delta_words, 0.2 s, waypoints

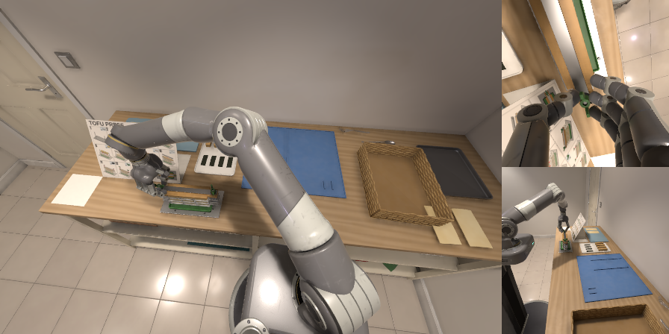R -383 716 409, 0 100 -1, -43 0 -90, 13, tips 0 -20 176, 30 16 178, 0 16 178, -30 18 179. Base. Head 10 55. Camera 873, 0 82 58, 100 0 0

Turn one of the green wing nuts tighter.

R left 1 near 1 cw 7 close 2t500503499i500500500m500500500r500496499 B500500500
